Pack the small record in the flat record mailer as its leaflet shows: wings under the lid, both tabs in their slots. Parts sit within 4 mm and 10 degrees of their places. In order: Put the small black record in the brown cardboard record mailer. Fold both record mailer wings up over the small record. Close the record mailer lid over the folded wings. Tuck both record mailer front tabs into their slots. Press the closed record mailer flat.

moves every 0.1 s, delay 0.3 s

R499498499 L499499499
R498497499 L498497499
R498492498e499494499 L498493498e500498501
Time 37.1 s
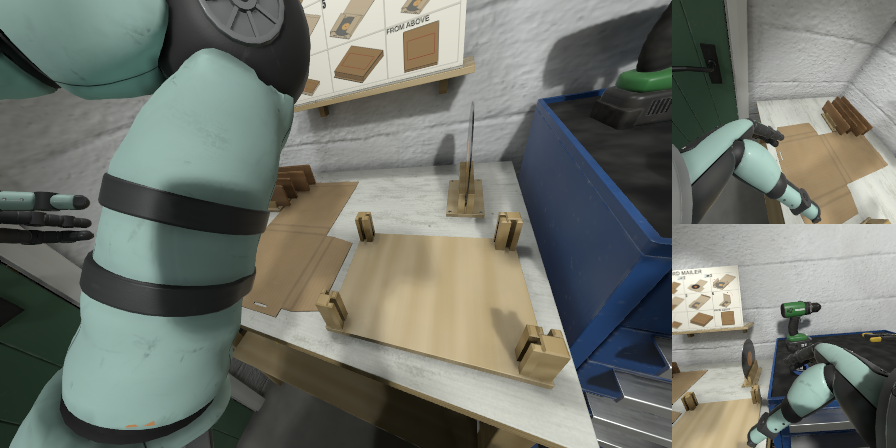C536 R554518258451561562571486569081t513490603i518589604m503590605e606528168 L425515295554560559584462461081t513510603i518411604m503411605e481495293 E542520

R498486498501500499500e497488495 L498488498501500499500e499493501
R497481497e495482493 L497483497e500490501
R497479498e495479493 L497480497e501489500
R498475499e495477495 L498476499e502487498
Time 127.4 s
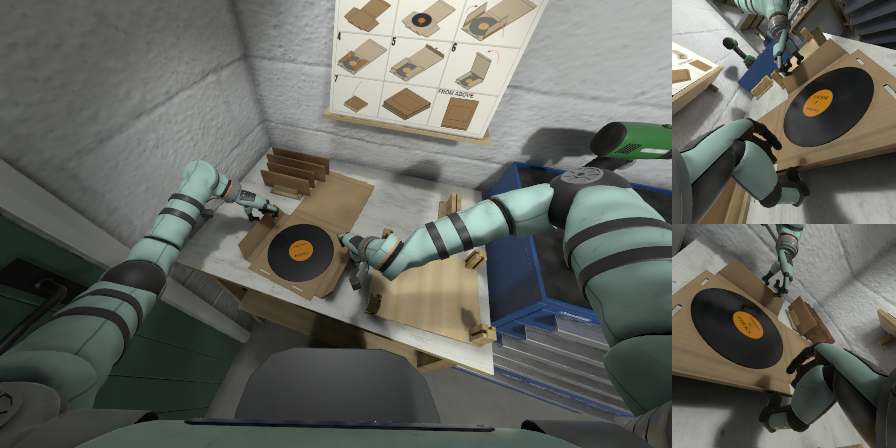C554 R505638326493599512448486584021t517518588i513567591m505537563e584559303 L442637357513599500401513494020t518481587i513433592m505463562e407596286 E501549

Rt501494501 Lt499506501
Rt500494501 Lt499506501
Rt500494501
Rt501495501 Lt500503500
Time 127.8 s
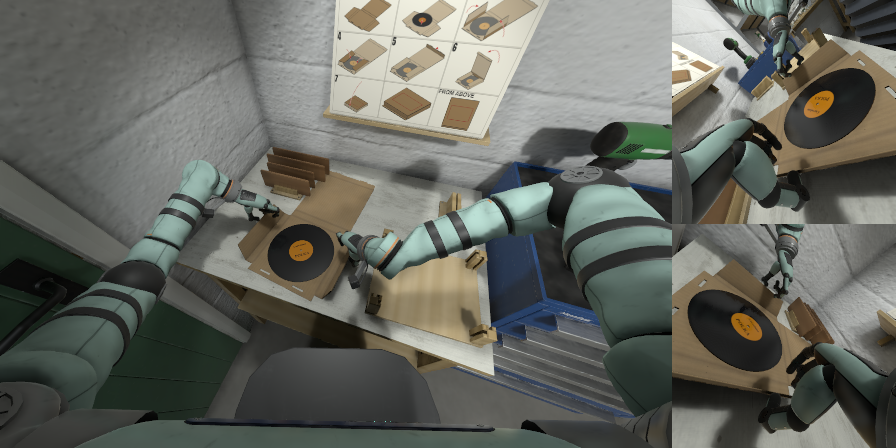C554 R504637326493599512448486584023t517516589i513567591m505537563e584559303 L443637356513599500401513494024t516485589i513433592m505463562e406597286 E501549

L501502498t501502500
hold
Rt503499500
Lt503500499
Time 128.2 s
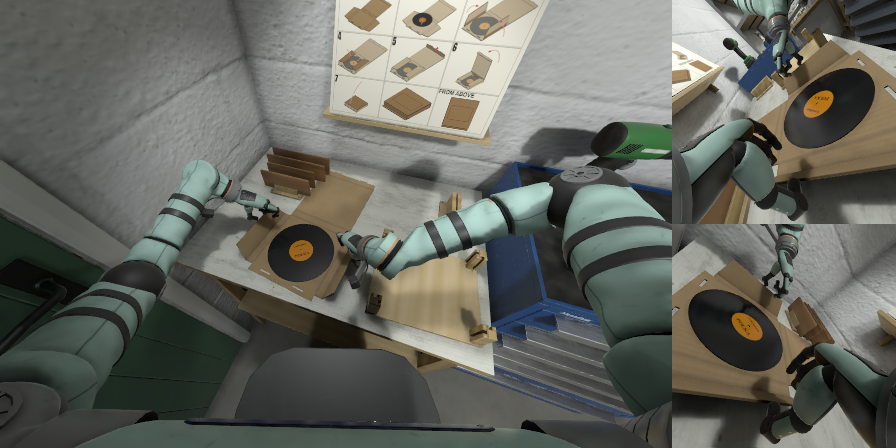C554 R504637326493599512448486584028t513511590i513567591m505537563e584559303 L443637356513599500401513494028t513489590i513433592m505463562e407597286 E501549

Lt503499499
Rt504501499
R500501498t505502499 L499502499t503498499
R508501494e505499498 L491502503t504499499
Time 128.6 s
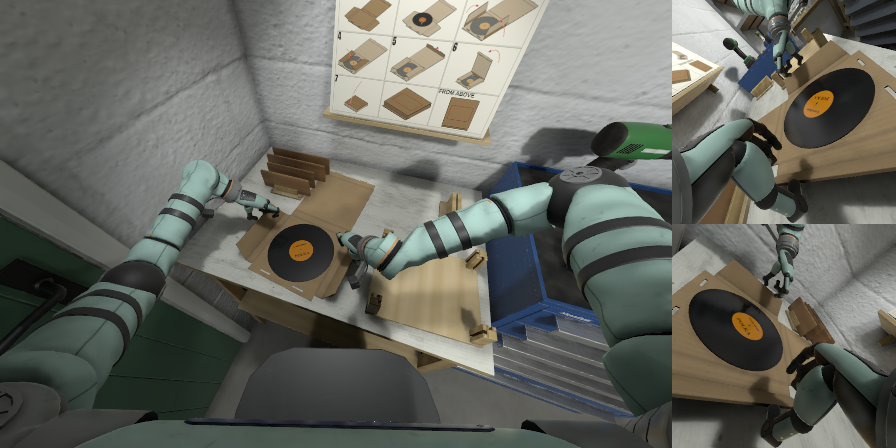C554 R504637326493599512448486584030t512509591i513567591m505537563e584559303 L443637356513599500401513494029t512490591i513433592m505463562e406597286 E501549

R513500492t505501499e510499496 L487501505t504499499
R509499495t500501500 L492499503t500499500
Rt497500500 L498498500t497500500
hold
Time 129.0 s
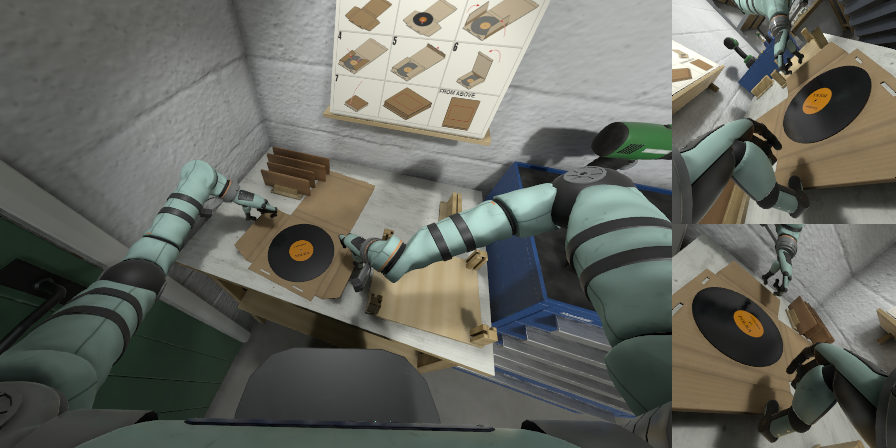C554 R507638324493599512448486584027t516511590i513567591m505537563e585559302 L440638357514599500401514494027t516488590i513433592m505463562e407596286 E501549

hold
R506506495499501500500 L495507501501500500500
R511514493499502500500 L490515503
R509517495500502500500 L493516502
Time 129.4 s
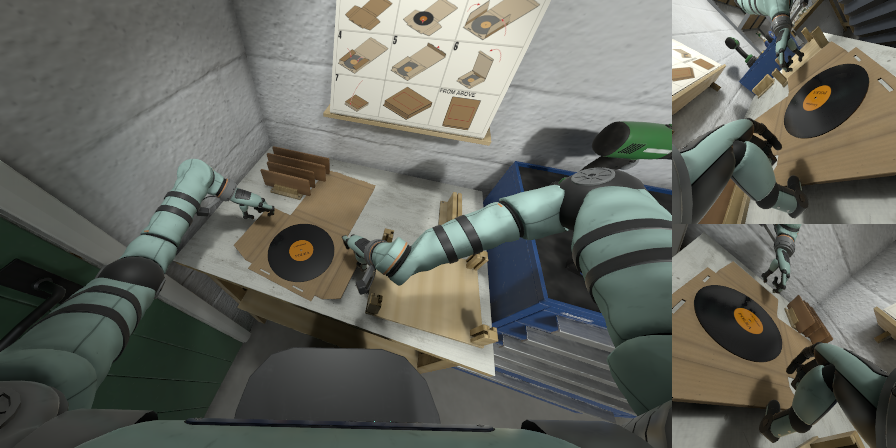C554 R508638323493599512448486584027t514512590i513567591m505537563e587559301 L439638358514599500401514493027t514488590i513433592m505463562e407595287 E501549

R504515498500502500500 L498514500501499500500
R500510500500502500500 L502509498
R497505500 L504504497
R493501501500498500500 L506501495500501501500
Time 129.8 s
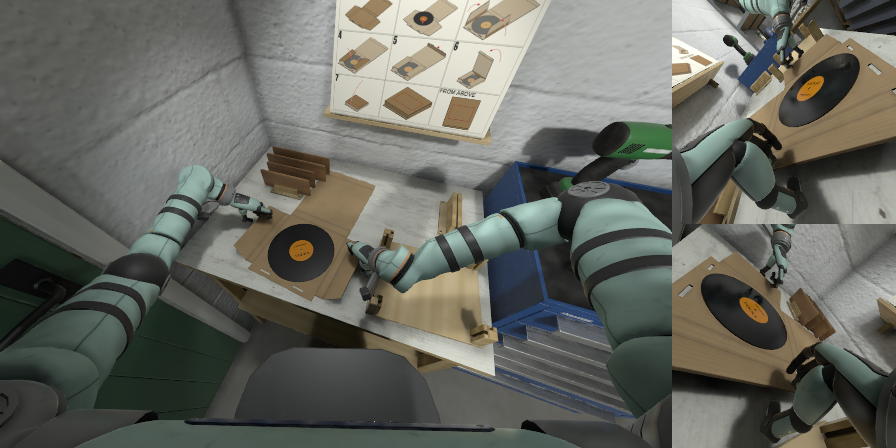C554 R511644322493599512450486586027t513512590i513567591m505537563e589563300 L436644359514599501401514493027t513488590i513433592m505463562e408594288 E501549

R490499504500496500500e490496505 L509499493
R489496504501495501500e490495505 L511496493500501499500
R490493503502495501500e493496504 L511493494500502498500
R492490502502496501500e497495503 L513490494500502498500
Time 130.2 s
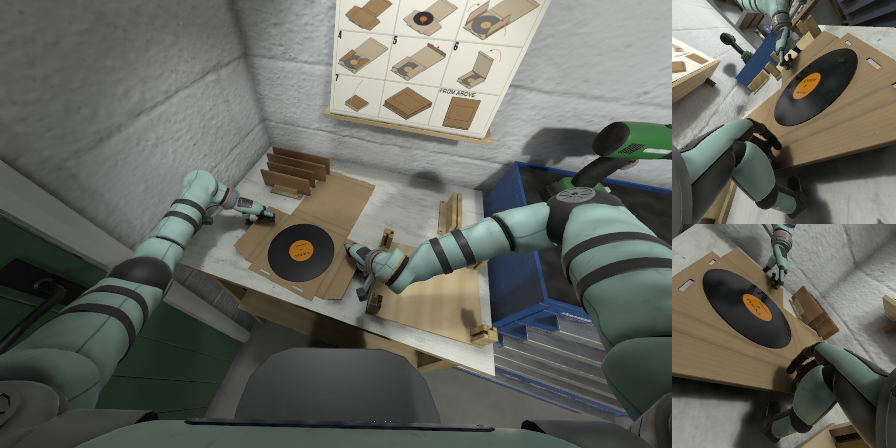C554 R509646323493599511450487585027t513512590i513567591m505537563e588566300 L438647358514599501401514494027t513488590i513433592m505463562e409596287 E501549

R495487501502497502500e499493502 L516487494500502498500t501500500
R500488498t501501500 L519488494500504498500
R505491495500499500500 L522490494500505499500
R508492493500499500500 L524492494500505500500
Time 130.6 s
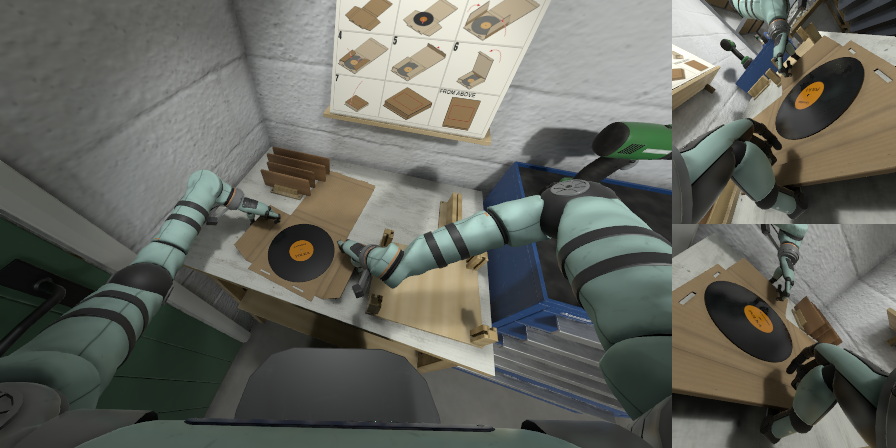C554 R505644324491599513444484581027t513511590i513567591m505537563e585564301 L443644356516599501401516496027t513488590i513433592m505463562e409598285 E501549

R509493493t500501500 L525493494500505500500
R509494493 L524493495500505500500
R508494494 L521494495500504500500t501499500
R505495496 L516494496500503500500
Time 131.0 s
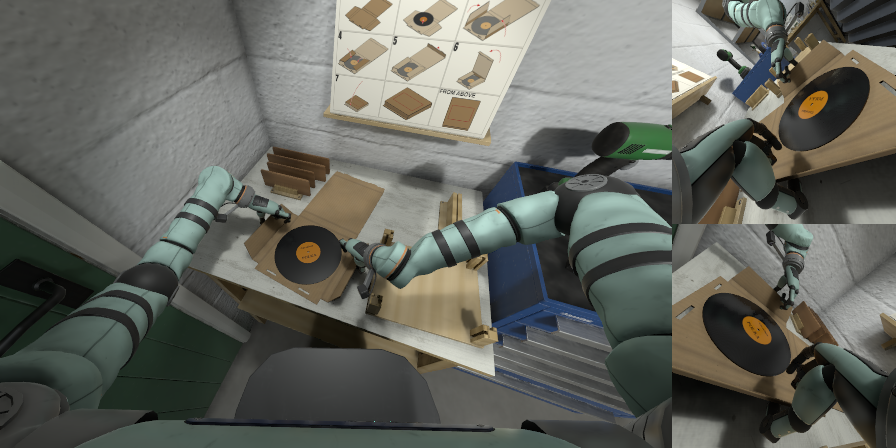C554 R507640322490599514443483580027t514512591i513567591m505537563e588561301 L453640353517599500402517503027t513488590i513433592m505463562e411599285 E501549

R502495498500499500500 L512494496500502500500
R496494501500497500500 L511494494500502499500t500499500
R490494504500495500500 L510494492500502499500
R487495506500493500500 L511495491500502500500
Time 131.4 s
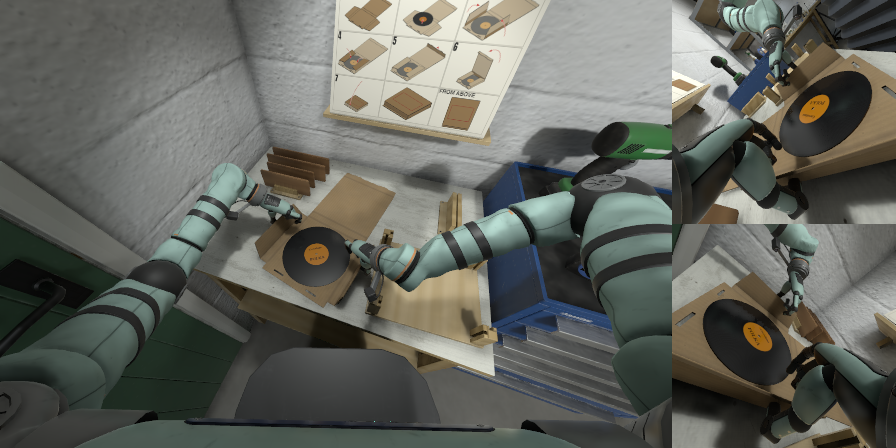C554 R510638321490599514443483580027t513512591i513567591m505537563e591560299 L461638352517599499402517509028t514489591i513433592m505463562e414599287 E501549

R486496506500493500500 L512496491500502500500t501498499
R487498506500493499500t501502499 L512498491500502501500
R488500505499494499500 L511500491500502502500
R493499503499496499500t501502499e489493505 L507499494t501497499
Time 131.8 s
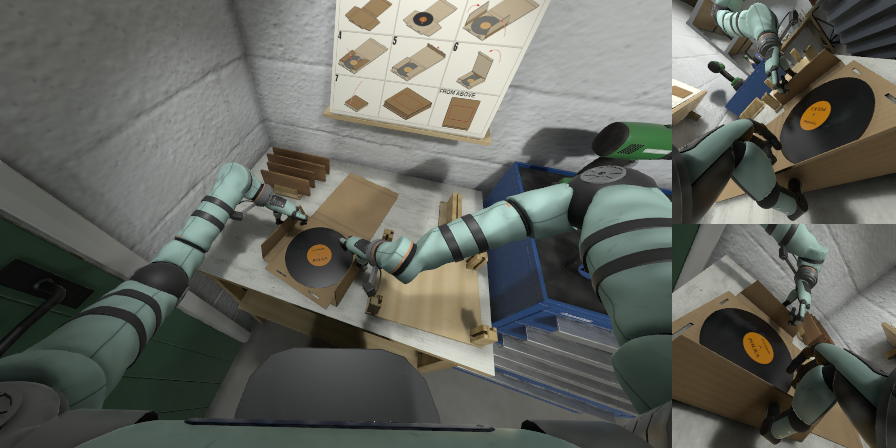C554 R506637323489599513436483575028t513511591i513567591m505537563e589557301 L466637349517599498402517512028t512489591i513433592m505463562e415600286 E501549

Re494495503
Lt501498499
hold
R500500498499500500500
